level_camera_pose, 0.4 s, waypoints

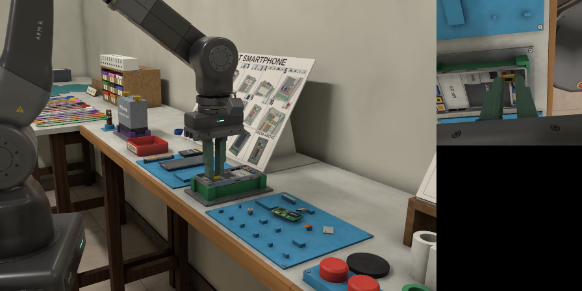R -7 277 811, 0 100 0, -86 0 -52, 13. Camera 333, 0 27 96, 100 0 0
R498569453500600500414500448013

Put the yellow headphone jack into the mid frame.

R498572453500600500414500448010
